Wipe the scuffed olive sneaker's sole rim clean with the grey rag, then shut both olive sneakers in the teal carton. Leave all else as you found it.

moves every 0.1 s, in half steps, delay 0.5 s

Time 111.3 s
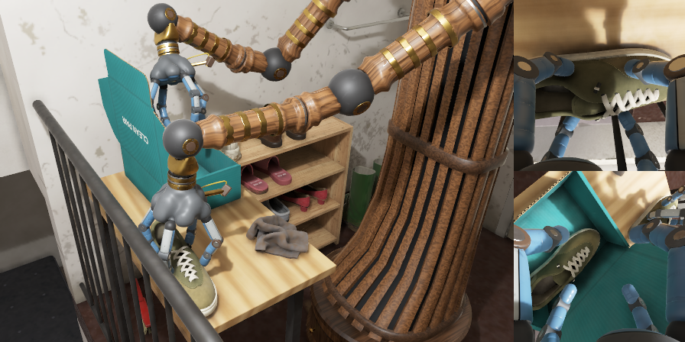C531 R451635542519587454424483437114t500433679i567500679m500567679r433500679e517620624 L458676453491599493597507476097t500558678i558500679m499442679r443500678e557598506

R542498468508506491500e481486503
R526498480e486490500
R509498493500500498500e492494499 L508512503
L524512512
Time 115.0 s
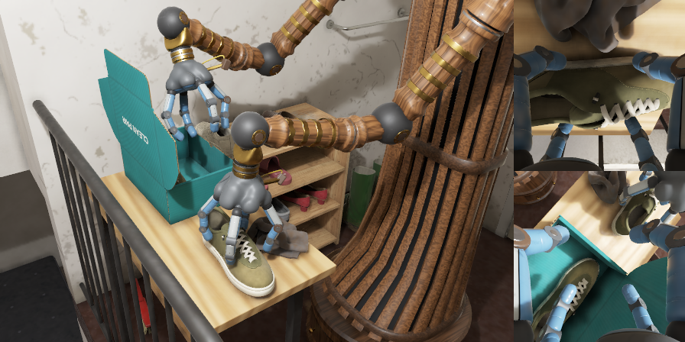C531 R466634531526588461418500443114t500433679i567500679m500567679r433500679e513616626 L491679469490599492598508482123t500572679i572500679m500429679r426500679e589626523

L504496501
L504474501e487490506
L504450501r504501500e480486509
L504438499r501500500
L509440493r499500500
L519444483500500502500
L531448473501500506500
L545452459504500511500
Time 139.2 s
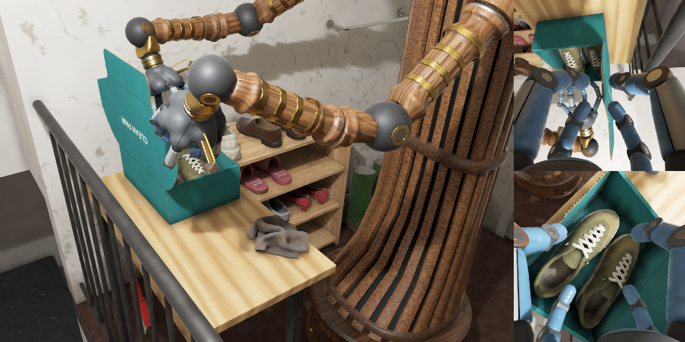C531 R445646559535589471423510437126t500427679i572500679m500572679r428500679e496590652 L460619477469574559461547421044t500532679i532500679m500468679r468500679e571605475

R493504495497474516500
R491504494495474515500
R490504496495474515500
R492504497495474515500
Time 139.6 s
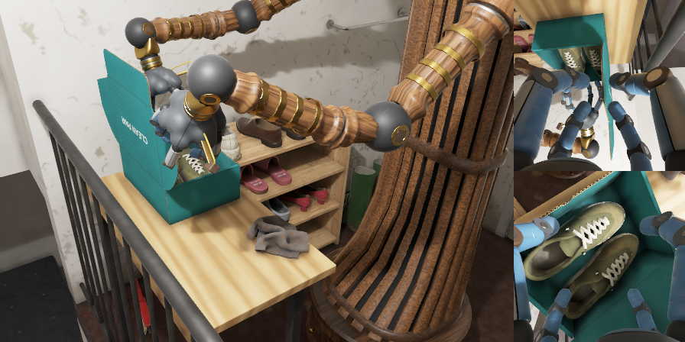C531 R442648558529592475439498421145t500418679i582500679m500582679r418500679e494587651 L460619477469574559461547421044t500532679i532500679m500468679r468500679e571605475

R493504495495476515500
R492504497497476516500
R492504497498476514500
R496512497496486510500e495496495
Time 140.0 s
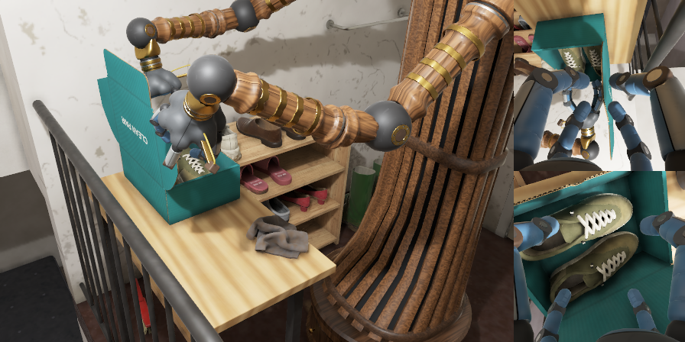C531 R439649557523595478457489410145t500418679i582500679m500582679r418500679e493586651 L460619477469574559461547421044t500532679i532500679m500468679r468500679e571605475

R502524498499496504500
R504528499
R505528497
R504528499
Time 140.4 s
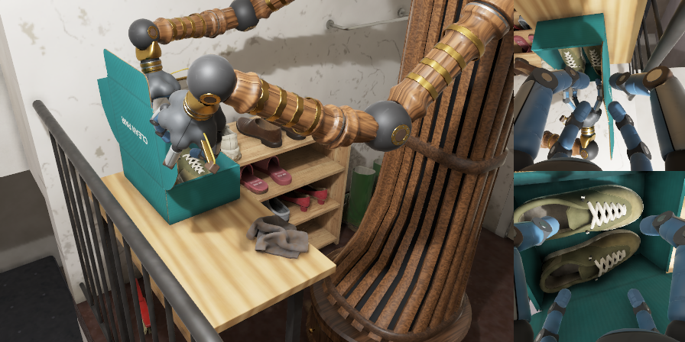C531 R436651557517596479477483404145t500418679i582500679m500582679r418500679e492585651 L460619477469574559461547421044t500532679i532500679m500468679r468500679e571605475

R504530501
R504528499
R504528499
R502528498
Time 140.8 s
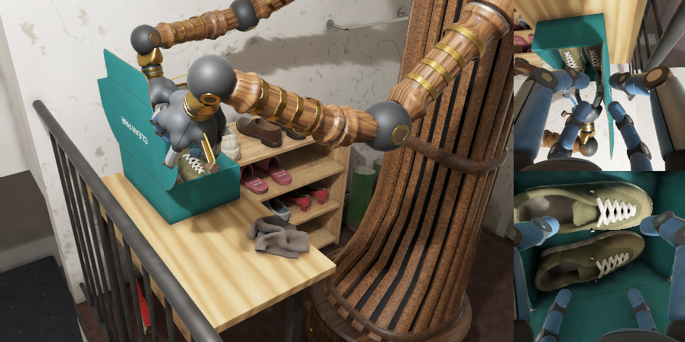C531 R436656556515597479481482403145t500418679i582500679m500582679r418500679e493587651 L460619477469574559461547421044t500532679i532500679m500468679r468500679e571605475

R504528499
R507524495
R509518491
R512508488
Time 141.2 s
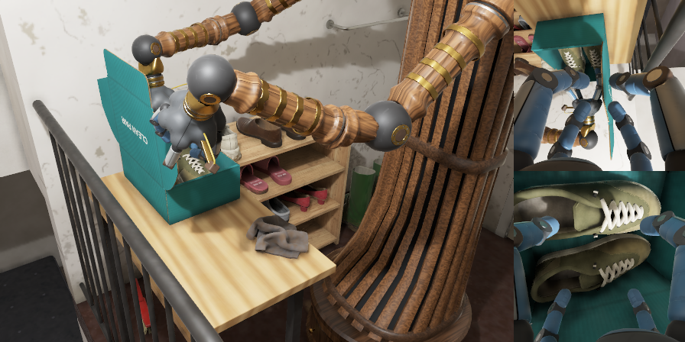C531 R436663556515597479481482403145t500418679i582500679m500582679r418500679e495590649 L460619477469574559461547421044t500532679i532500679m500468679r468500679e571605475

R515502484e494498489
R515498482
R515498484
R515498484
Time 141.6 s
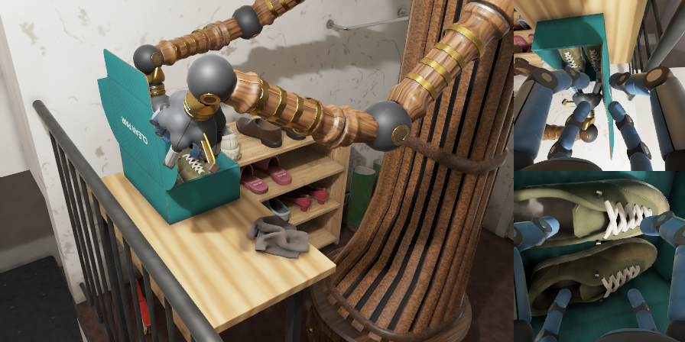C531 R436669555515597479481482403145t500418679i582500679m500582679r418500679e496592648 L460619477469574559461547421044t500532679i532500679m500468679r468500679e571605475

R512498486
R512498486
R512498486
R512498490
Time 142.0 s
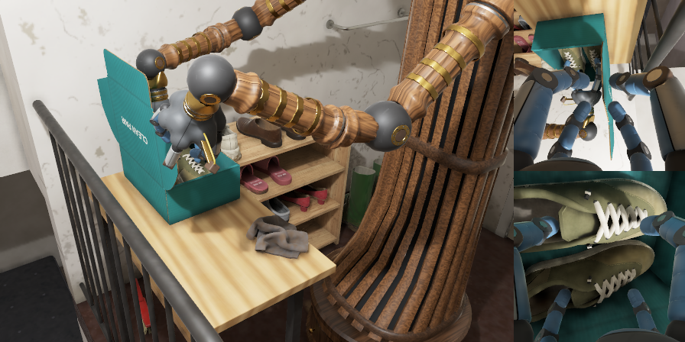C531 R439670552515597479481482403145t500418679i582500679m500582679r418500679e496593647 L460619477469574559461547421044t500532679i532500679m500468679r468500679e571605475

hold
hold
hold
L489520506503502496500
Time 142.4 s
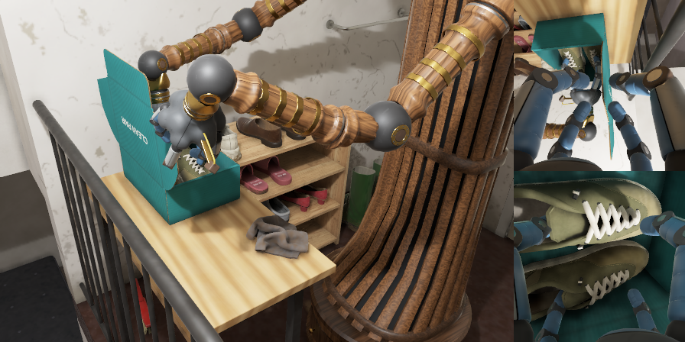C531 R441671549515597479481482403146t500416679i582500679m500582679r416499679e496593645 L460619477469574559461547421044t500532679i532500679m500468679r468500679e571605475

Rr502502501 L476540512505504493500
L477542519
Rt500502500 L484532522
Rr503502500 L490532527
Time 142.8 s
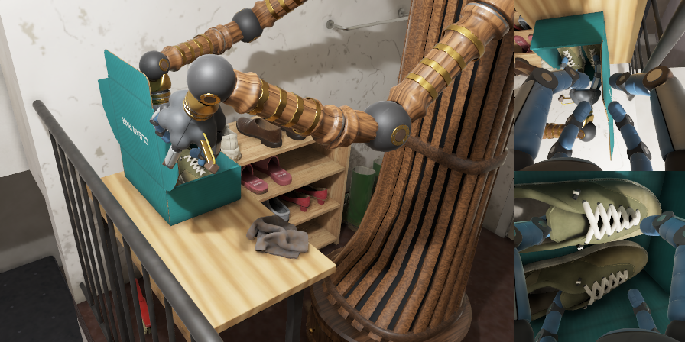C531 R441671548515597479481482403146t500416679i582500679m500582679r416499679e496593645 L460619477469574559461547421044t500532679i532500679m500468679r468500679e571605475

L492530527
L497520516
L501504504
hold
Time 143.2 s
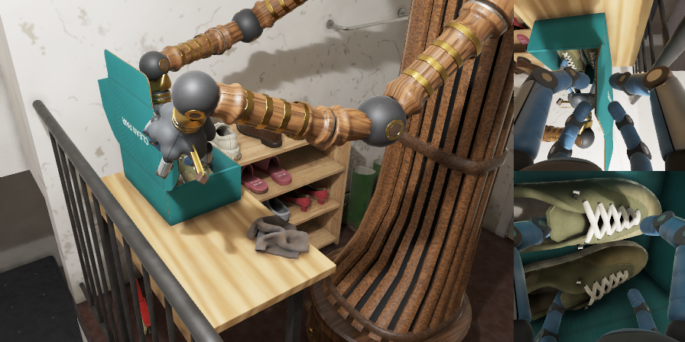C531 R441671548515597479481482403147t500416679i582500679m500582679r416499679e496593645 L456627480473574562461551423044t500532679i532500679m500468679r468500679e568602475

hold
hold
hold
L504496501
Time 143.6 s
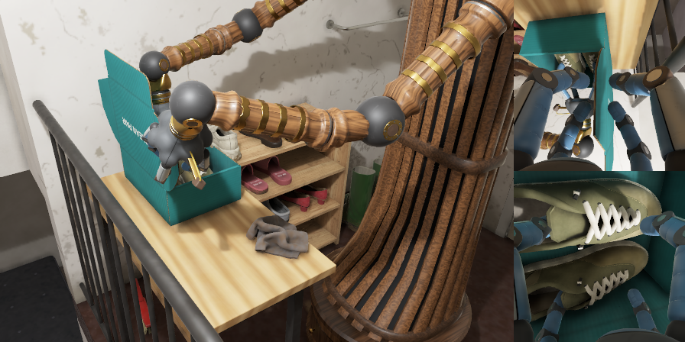C531 R441671548515597479481482403146t500417679i582500679m500582679r417500679e496593645 L454632485473574562461550423044t500532679i532500679m500468679r468500679e568604478

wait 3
Lt500496500i496500500m500505500r504500500
hold
Lt500496500i495500500m500505500r505500500
Lt500496500i495500500m500505500r505500500
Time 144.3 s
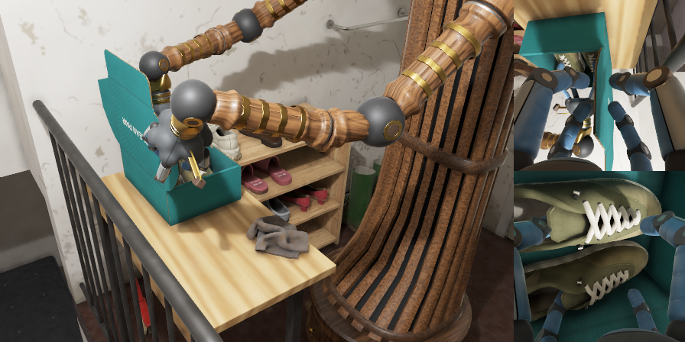C531 R441671548515597479481482403146t500417679i582500679m500582679r417500679e496593645 L454632485473574562461550423044t500532679i532500679m500468679r468500679e569604478

Lt500496500i495500500m500505500r505500500
Lt500496500i495500500m500505500r505500500
Lt500496500i495500500m500506500r505500500
Lt500496500i495500500m500506500r505500500
Lt500496500i495500500m500506500r505500500
Rr503501499 Lt500496500i495500500m500506499r505500500
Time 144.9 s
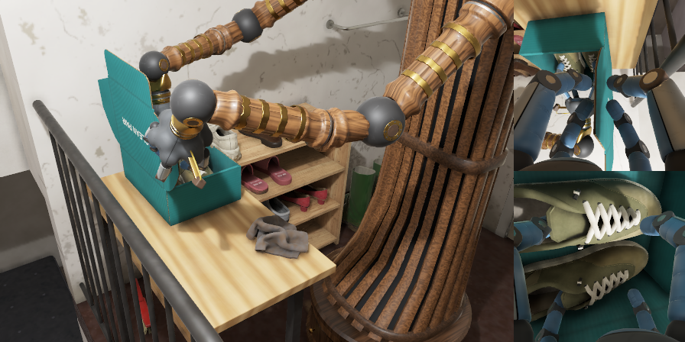C531 R441671548515597479481482403146t500417679i582500679m500582679r417500679e496593645 L454632485473574562461550423033t500527679i527500679m500474679r474500679e569604478

Lt500496501i495500500m500506500r505500500
Lt500496500i494500500m500506500r505500500
Lt500495500i494500500m500505500r506500500
Rr501501501 Lt500494499i498500499m500506499r503500499
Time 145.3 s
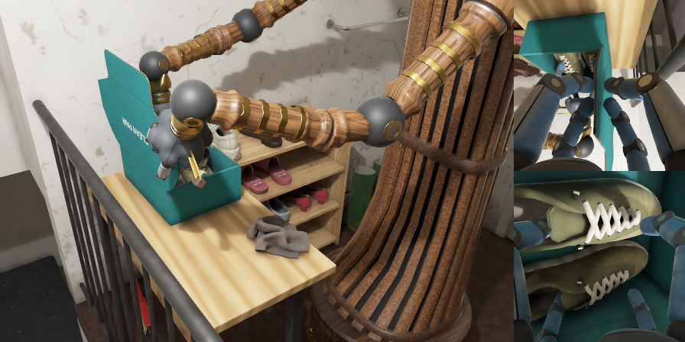C531 R441671548515597479481482403146t500417679i582500679m500582679r417500679e496593645 L454632485473574562461550423022t500522679i521500679m500480679r479500679e569604478

Lt500495500m500501499r501500499
Lt500495500r500499499
Lt500491494i483500491m500516490r517499491
Lt500482487i469501480m500531479r531499480
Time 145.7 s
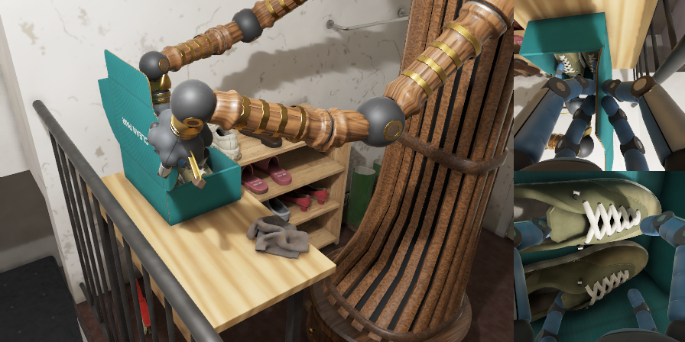C531 R441671548515597479481482403146t500417679i582500679m500582679r418500678e496593645 L454632485473574562461550423012t500518679i517500680m500486680r484500679e569604478

Lt500475480i459501469m499542467r540499469
Rr501501500 Lt500476482i463501471m499539469r537498471
Li463501472r536498472
Lm499537470
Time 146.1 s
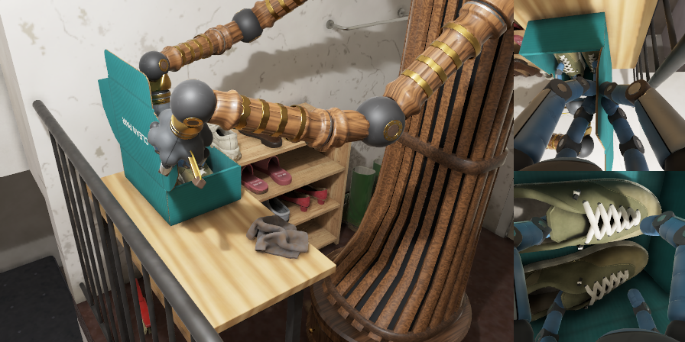C531 R441671548515597479481482403146t500417679i582500679m500582679r417500679e496593645 L454632485473574562461550423006t500512680i516499679m500487680r485501679e569604478

hold
Rr501500500
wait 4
Li464501472r536497472
Rr501500500
Rr500499500
Rr500499500
Rr500500501
Rr500501500 Lr536496472
R505498497
R507498493t500500501
R509498491
R510498489t500501500
R509498491r501501500 Lt500476482i464502473r535495473
hold
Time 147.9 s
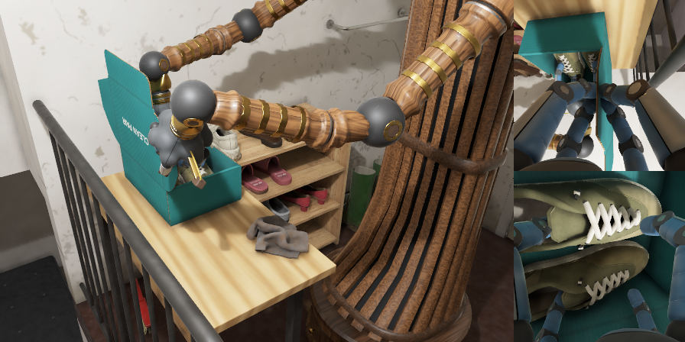C531 R442671548515597479481482403146t500417679i582500679m500582679r417500679e496594645 L454632485473574561461550423001t500511677i511499678m500490678r489502678e569604478

Rr502501500
hold
Rr502502500
R499492504i494500500m500495500r501501500
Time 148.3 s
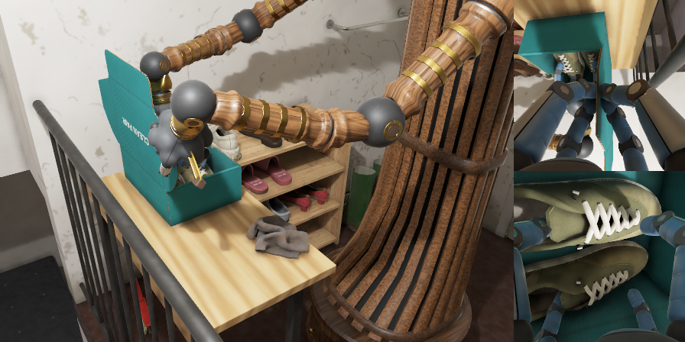C531 R442671547515597479481482403147t500416679i582500679m500582679r416499679e496594644 L454632485473574561461550423001t500511677i511499678m501490678r489502678e569604478

R491480517t500501500i489500500m500489500r500501500
R486466524t500500499i488500500m500489500
R489456520t500499500i488500500m500488500
R492448513i488500500m500488500e485474508
R494442509i488500500m500488500e483470507
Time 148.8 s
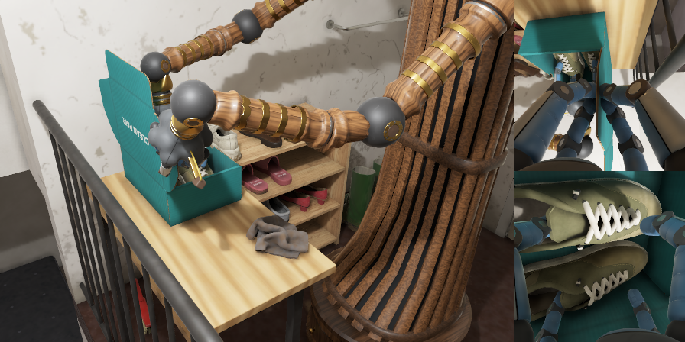C531 R442670547515597479481482403145t500417679i582500679m500582679r416499679e496594645 L454632485473574561461550423001t500511677i511499678m501490678r489501678e569604478

R494438515i488500500m500488500e484472510
R492434523i488500500m500488500e488472514
R488434535498500498500i488500500m500488500e489472518
R483434542i488500500m500487500e491470521 Lm498538470r535494474
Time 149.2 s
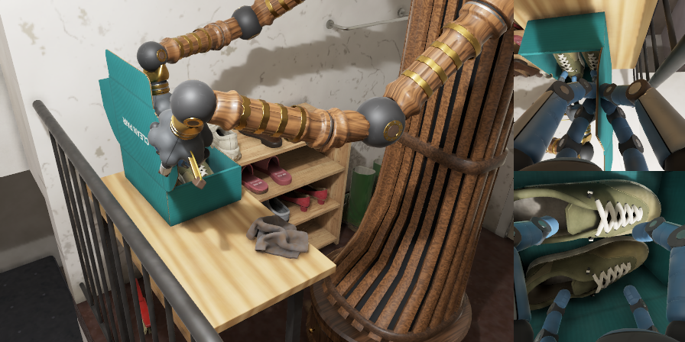C531 R439662551515597479481482404132t500417679i567500679m500568679r416500679e494590648 L454632485473574561461550423001t500511677i511499678m501490678r489501678e569604478

R480438551498498498500i488500500m500487500e494470525
R477436557i488500500m500487500e494466527
R476436563498500498500i488500500m500487500
R476436563496500497500t500506500i497500499m500496499r505500501
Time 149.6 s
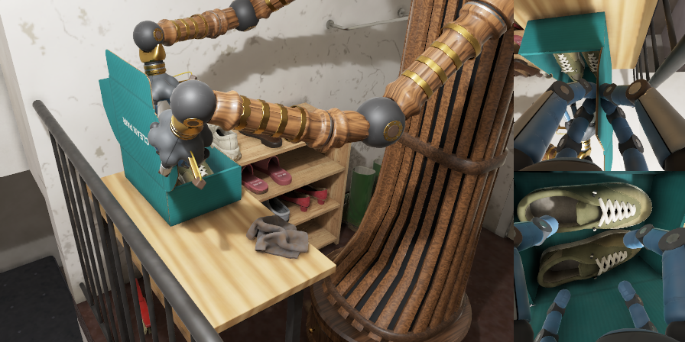C531 R437650555514597479481482404120t500416679i555500679m500556679r416500679e493586652 L454632485473574562461550423001t500511677i511499678m501490678r489501678e569604478

R476436563t500517499i487500494m500487494r519500500
R472436560498500498500t500507500i496500500m500496500r505500500
R466438557t500508500i498500501r506500500e486454514
R461440553498498500500t500508501i501500503r505500500 Li464503473r535493474
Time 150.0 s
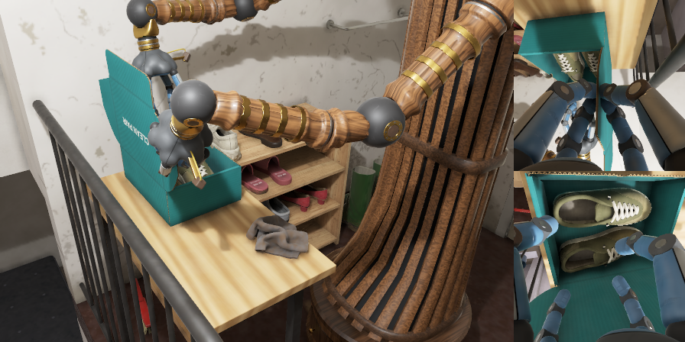C531 R432635569516596477481480404103t500416679i539500679m500539679r416500679e492578661 L454632485473574561461550423001t500511677i512499678m501490678r489501678e569604478

R454442545497498504500t500512500r512500500
R447446540499498506500t500512500r512500500
R442448535499498508500t500512500i499500500r512500500
R434448530498498510500t500512500r512500500
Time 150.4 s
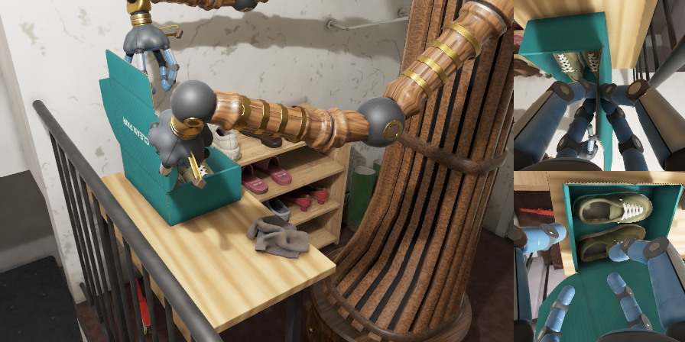C531 R425621582517595475481478404085t500427679i533500678m500532678r426500679e492570667 L454632485473574561461550423001t500511677i512499678m501490678r489501678e569604478

R435456524498500510500t500512500r512500500e473454477
R439466513498500510500t500513500r513500500e476460474
R440480496499500508500t500513500r513500500e470466457
R437494478t500513500r513500500
